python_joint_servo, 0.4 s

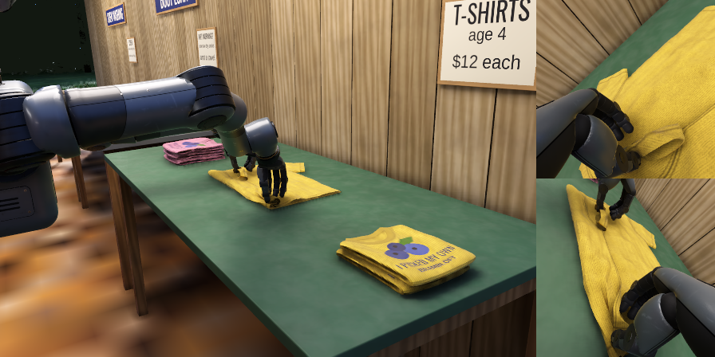R joints 95 25 -105 74 88 -29 30, 669 101 29, -1 0 -100, 70 71 -1, 25, tips 17 26 123, 25 68 124, 6 67 124, -14 68 121. L joints 44 53 -33 71 57 -58 13, 726 389 35, 0 0 -100, -100 8 0, 26, tips 17 -26 124, 25 -69 125, 6 -68 125, -15 -69 121. Torso joints 567. Base. Camera 108 -963 441, 45 85 -29, 88 -48 -4
right.servo_j([1.665, 0.438, -1.828, 1.284, 1.542, -0.500, 0.525])
right.gripper.move(0.025)
right.move_thumb(0.017, 0.026, 0.123)
right.move_index(0.025, 0.068, 0.124)
right.move_middle(0.006, 0.067, 0.124)
right.move_ring(-0.014, 0.068, 0.121)
left.servo_j([0.769, 0.923, -0.575, 1.239, 0.988, -1.014, 0.219])
left.gripper.move(0.026)
left.move_thumb(0.017, -0.026, 0.124)
left.move_index(0.025, -0.069, 0.125)
left.move_middle(0.006, -0.068, 0.125)
left.move_ring(-0.015, -0.069, 0.121)
torso.move(0.567)
base.move(0.000, 0.000, 0.000)

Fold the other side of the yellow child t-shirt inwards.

right.servo_j([1.660, 0.423, -1.818, 1.258, 1.557, -0.508, 0.504])
right.gripper.move(0.036)
right.move_thumb(0.017, 0.021, 0.123)
right.move_index(0.026, 0.073, 0.124)
right.move_middle(0.006, 0.073, 0.124)
right.move_ring(-0.015, 0.073, 0.121)
left.servo_j([0.783, 0.911, -0.580, 1.215, 0.987, -1.011, 0.211])
left.gripper.move(0.036)
left.move_thumb(0.017, -0.020, 0.124)
left.move_index(0.026, -0.073, 0.125)
left.move_middle(0.006, -0.073, 0.125)
left.move_ring(-0.015, -0.073, 0.121)
